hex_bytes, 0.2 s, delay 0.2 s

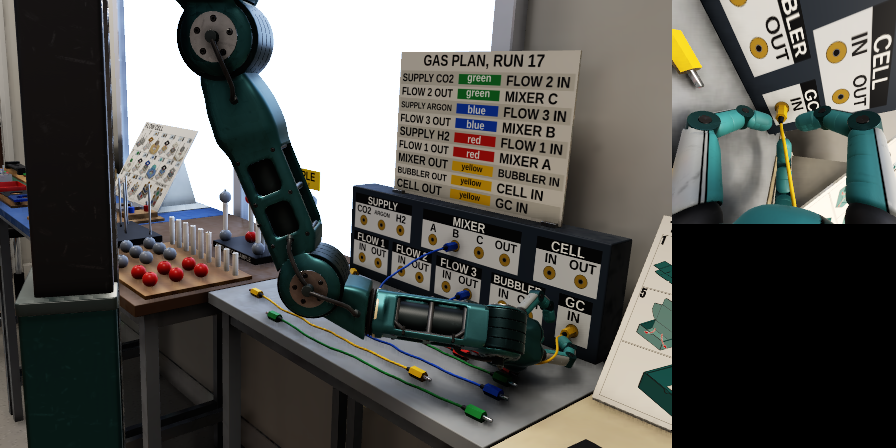R 375 401 1010, 77 10 63, 53 -66 -53, 31, tips 0 -24 137, 20 12 136, -21 12 140. Base. Camera 456, 1 22 98, 100 -3 0

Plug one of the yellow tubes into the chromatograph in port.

82881D799800800800CCF80080080080080080080B8037E47FF8007FC
